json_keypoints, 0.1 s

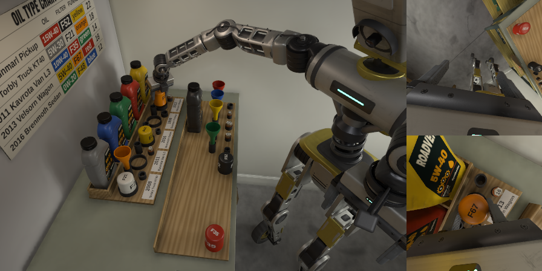R 348 -724 79, 3 -34 -94, -100 -5 -1, 55. L 333 216 354, 0 0 -100, 0 -100 0, 110. Base. Camera 690 278 812, -36 -62 -69, -86 50 0
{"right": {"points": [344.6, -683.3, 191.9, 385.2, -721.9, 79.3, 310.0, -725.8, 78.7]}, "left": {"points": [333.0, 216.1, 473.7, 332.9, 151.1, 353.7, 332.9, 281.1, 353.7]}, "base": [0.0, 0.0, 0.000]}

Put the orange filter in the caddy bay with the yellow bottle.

{"right": {"points": [344.7, -682.2, 177.0, 380.4, -721.0, 64.4, 315.2, -724.5, 63.8]}, "left": {"points": [333.0, 216.3, 474.1, 333.0, 151.2, 354.1, 333.0, 281.2, 354.0]}}
